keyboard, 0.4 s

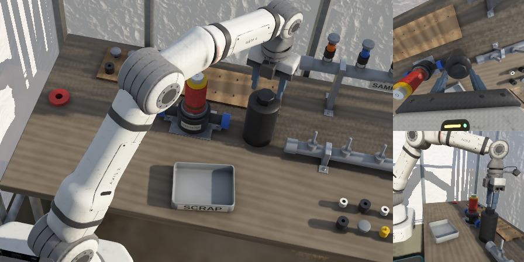R 241 1169 1045, 0 100 -1, 90 -1 -44, 53. Camera 1354, 5 79 61, 100 -6 0

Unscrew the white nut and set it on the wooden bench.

> a18 r34 w4 e30 x1
